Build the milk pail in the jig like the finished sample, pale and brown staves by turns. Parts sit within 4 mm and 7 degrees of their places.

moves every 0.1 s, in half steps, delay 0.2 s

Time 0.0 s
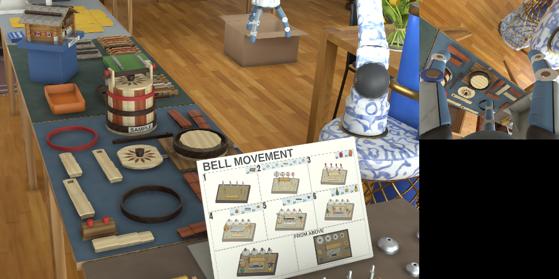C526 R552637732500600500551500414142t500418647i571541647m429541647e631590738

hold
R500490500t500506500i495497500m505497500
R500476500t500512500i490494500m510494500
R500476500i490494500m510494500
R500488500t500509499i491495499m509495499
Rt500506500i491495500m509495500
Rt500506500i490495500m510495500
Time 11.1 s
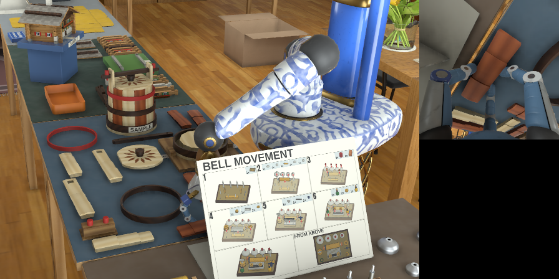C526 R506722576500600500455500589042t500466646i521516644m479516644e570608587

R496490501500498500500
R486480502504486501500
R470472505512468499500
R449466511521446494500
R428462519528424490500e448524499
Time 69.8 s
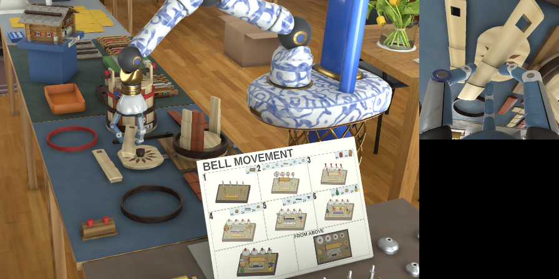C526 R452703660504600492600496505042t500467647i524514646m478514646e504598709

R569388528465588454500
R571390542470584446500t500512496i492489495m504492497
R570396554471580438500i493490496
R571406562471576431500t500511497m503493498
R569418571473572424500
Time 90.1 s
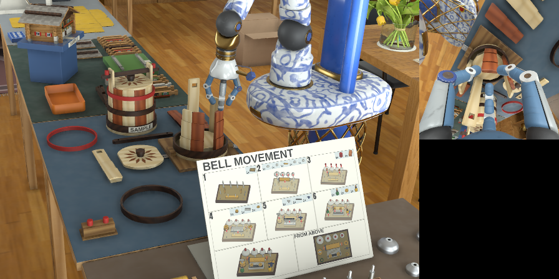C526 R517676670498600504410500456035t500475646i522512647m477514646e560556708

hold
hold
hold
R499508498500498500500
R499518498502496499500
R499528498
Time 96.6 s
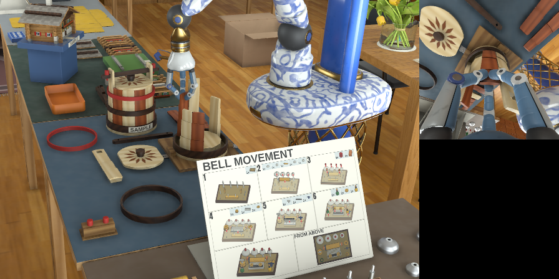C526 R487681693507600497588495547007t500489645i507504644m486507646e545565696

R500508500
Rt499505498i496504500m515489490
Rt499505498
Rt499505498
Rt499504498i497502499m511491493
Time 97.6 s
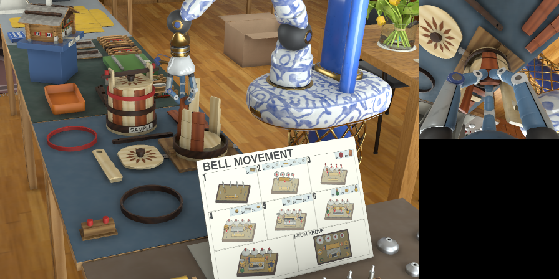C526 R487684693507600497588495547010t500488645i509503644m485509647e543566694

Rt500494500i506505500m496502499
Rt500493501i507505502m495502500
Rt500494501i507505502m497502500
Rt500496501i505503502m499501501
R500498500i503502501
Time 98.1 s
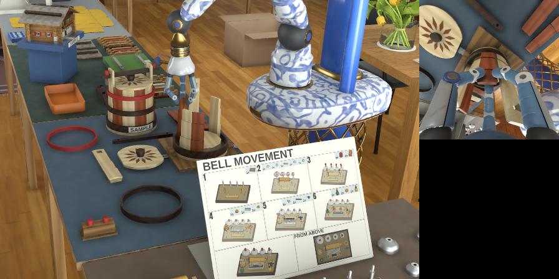C526 R487684693507600497588495547022t500481646i515508645m481511646e543566694

R500490500
R500482500500496500500
R501470498500484500500
R503462495498468501500t500497501i503502501m498501500
R505462490496442501500t500491501i508505501m493504500
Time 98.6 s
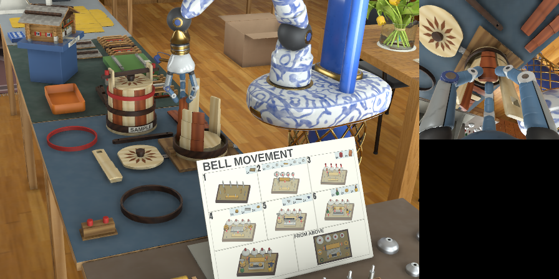C526 R487682693507600497587495549027t500479646i518510646m481511647e544565695

R509466483496420501500t500486500i513507500m488507500
R514474471494406502500t500483500i515509500m485509500
R519482459494398502500i512507500
R527488450494394502500t500493500
R530492441494394502500
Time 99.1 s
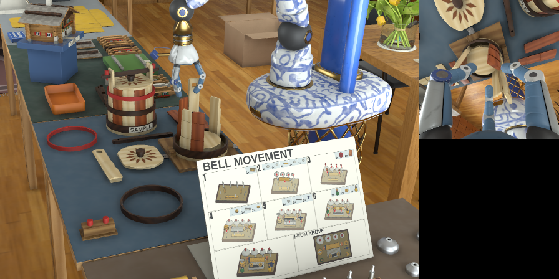C526 R490673688507600498541499591057t500463647i531518647m468518647e548561701

R536496433494394502500
R539502426494394502500
R543506419494392502500
R547510413494394502500
R549514410494394502500
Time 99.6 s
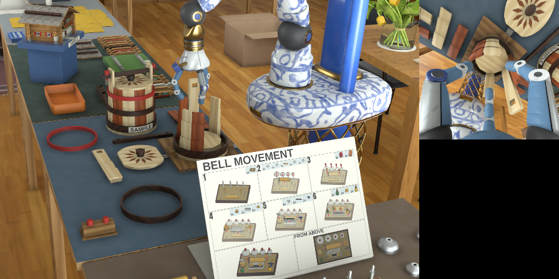C526 R498672671507600500448504586067t500459647i536521647m464521647e552560702

R550518408494394502500
R551522406494394502500
R551526406494394502500
R551530406496394501500
R549532406496394501500
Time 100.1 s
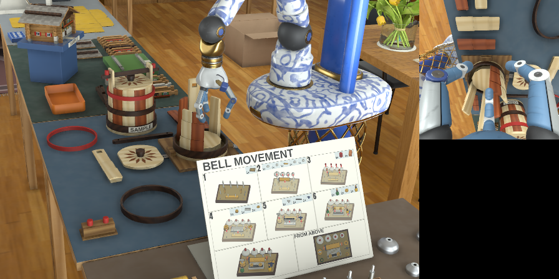C526 R511677647505600501400505506067t500459647i536521647m464521647e552562695

R549536410496394501500
R547540413496394501500
R543544419496394501500
R542548423496392501500
R538552432496394501500
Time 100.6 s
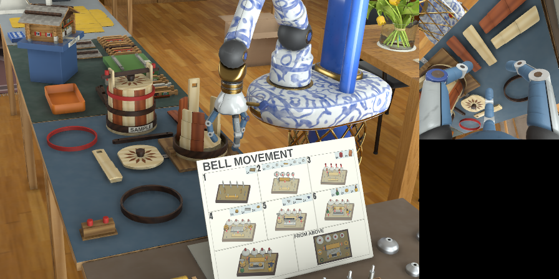C526 R524686624503600502438503421068t500459647i536521647m464521647e548571682

R534554440498394501500
R527556450498394501500
R523558458498394501500
R516556470496402501500
R512552478498414501500
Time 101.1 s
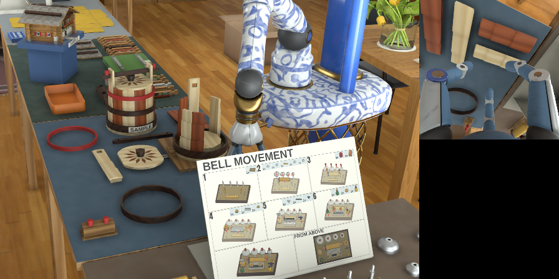C526 R533700608501600502530502405068t500459647i536521647m464521647e543585670

R507540488498436501500
R502524493498460501500
R502510499498480501500
hold
hold
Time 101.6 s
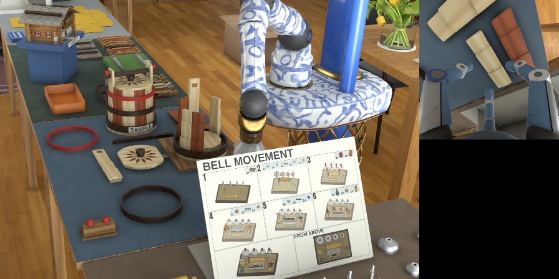C526 R535711604501600501578500438068t500459647i536521647m464521647e538595665

hold
hold
R490486501t500506500i495497500m505497500
R478468502t500512500i490494500m510494500
R457442511500498500500t500512500i489494500m511493500
R440424524500494500500t500511500i489494500m510494500
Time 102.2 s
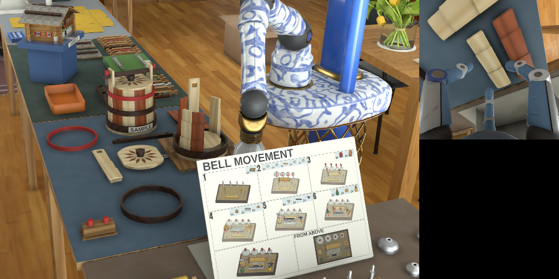C526 R535710604500600501579500439066t500459647i536521647m464521647e538595665

R426414545500486500500t500504498i495497498m505497498
R417414566500474500500t500502500i498499500m502499500
R416422583502462499500t500502499i497498499m503498499
R418432597502454499500t500507499i492495498m508496498
R422442609502452499500t500500501i499500500m501500500
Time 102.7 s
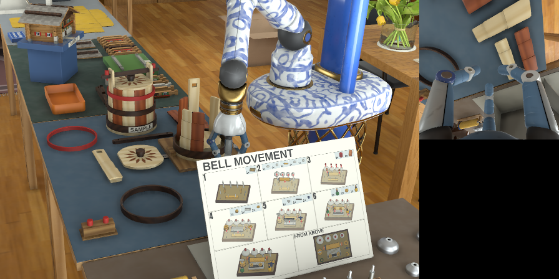C526 R519691612500600500585500447038t500473646i523514646m476514646e532584679

R426450616500450500500t500503499i495497498m505497498
R430458621500450500500t500497501i503502501m497501501
R435464624502450499500m498501501
R439470626502448499500t500498501
R445478631502446499500
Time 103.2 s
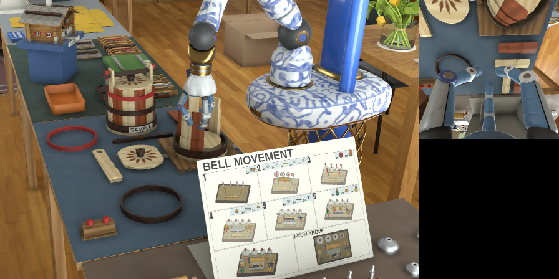C526 R499677640500600499599500487029t500476646i519511645m481511645e527572704

R455488636500448500500
R465498636500454500500
R483510626502464501500
R501520608502476501500
R510520576502488499500
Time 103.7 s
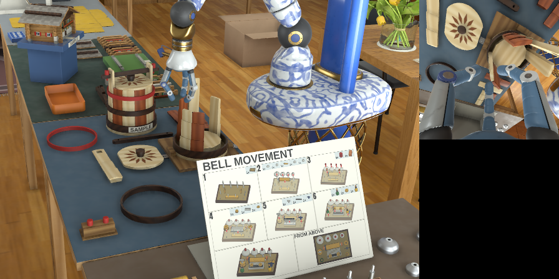C526 R486672674500600499595500532035t500474647i522513646m478513646e530566728

R514516548
R509510522
hold
hold
hold
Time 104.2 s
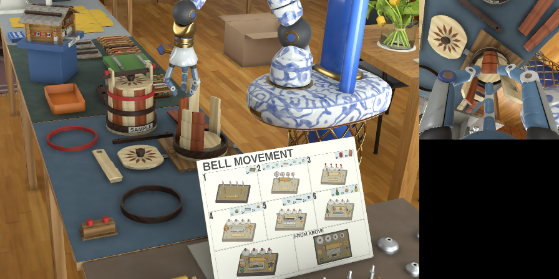C526 R487676692500600499590500543035t500474647i522513646m478513646e534563736

hold
R499508498
R501518498
R501528498
R502534499
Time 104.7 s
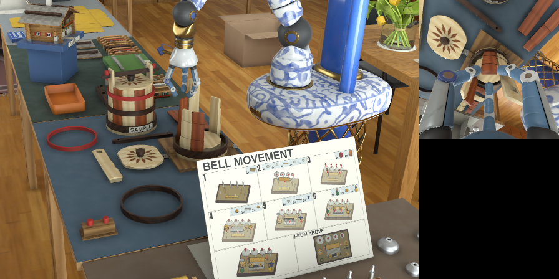C526 R487677692500600500591500542035t500474647i522513646m478513646e534563736

R500528500
R500518500
hold
R500502500
hold
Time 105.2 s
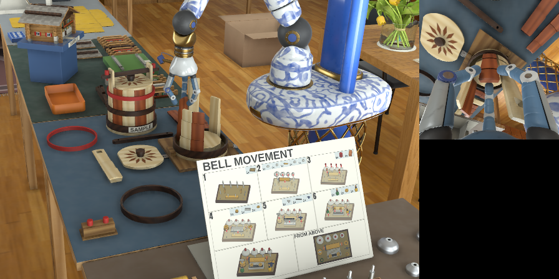C526 R487684692501600500591500542035t500474647i522513646m478513646e530566735

Rt500506500i496498500m504497500
Rt500511500i491495500m509495500
Rt500512500i491494500m510494500
Rt500505500i491494500m509495500
Rt500505500i496497500m505497500
Rt500501500i496498500m500500499
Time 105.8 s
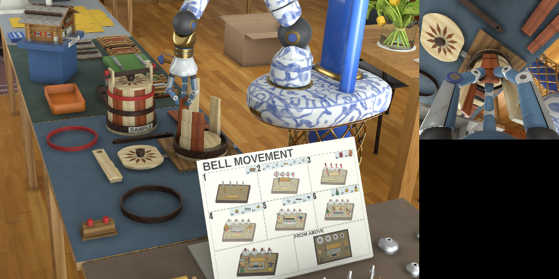C526 R487684692500600500591500542016t500485647i514508646m486508647e529566735

Rt500505498i496499498m505497497
Rt500509495i491496494m511493493
Rt500511494i488494492m516491491
hold
Rt500508496i491499496m515490491
Ri493501498m513489492
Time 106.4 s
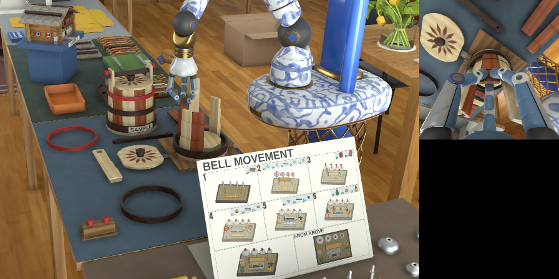C526 R487684692500600500591500542008t500489645i510503644m488508646e529566735

Ri493502498
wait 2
R500490500i492503497m513488491
R499480498
R495466497498502499500i492504497m513487491
R490458495497504497500
R486462494496506493500i493505498
R485474492494508493500
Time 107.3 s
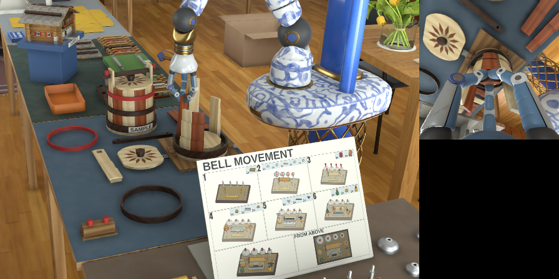C526 R487680691501600499591500542007t500490645i508502644m487508646e531565735

R490486495496506495500
hold
Rt499507497i494505499m514487490
hold
hold
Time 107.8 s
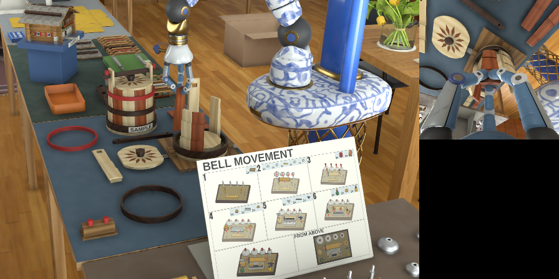C526 R485674690505600496593497538006t500490645i508503643m487508647e531565737

R501502504499498498500
R504506507499494498500
R510508512501492498500
R512510513501494496500t499506496i495505499m515486489
R511512509
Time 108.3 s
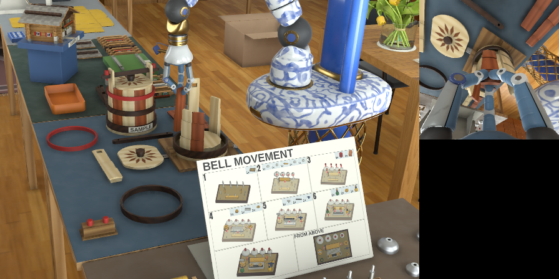C526 R485675691506600496592496539007t500490645i508504644m487508647e531565738

R506514505
R502516501t499506497
R500520500
R500524500
R500526500
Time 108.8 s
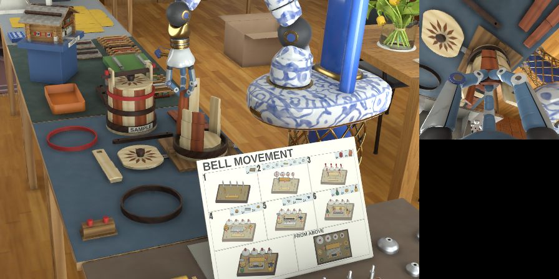C526 R487678693508600496591494542007t500490645i508504644m487508647e530566739

R500522500
R500516500
hold
hold
hold
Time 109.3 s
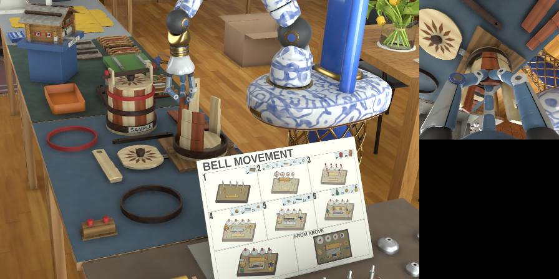C526 R487684693508600496591494542007t500490645i508504644m487507647e526569738

Rt499503499i498502500m508493496
Rt500499500i499500500m501500500
Ri501501500m499500500
Rt500498500i502501500m499501500
Rt500498500i502502500m499500499
Rt500497500i503502500m498501499
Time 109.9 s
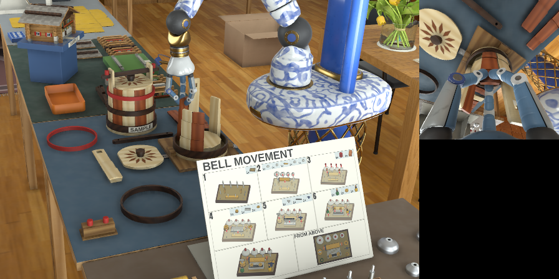C526 R487684693508600496591494542009t500488645i508503644m485509647e526569738

Rt500492500i507505501m495503499
Rt500493501i508505502
Rt500494501i507505502m498502500
Rt500497501
R500496500i502502501
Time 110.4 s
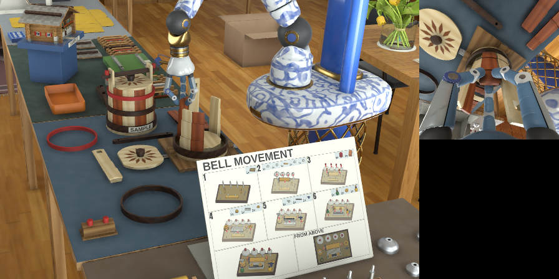C526 R487684693508600496591494542022t500481645i514508645m481511646e526569738

R500486500
R497472490501504502500
R491456476502512501500
R487452448502524501500t500494500i506503500m495502500
R488458416502534501500t500488500i511506500m490505500
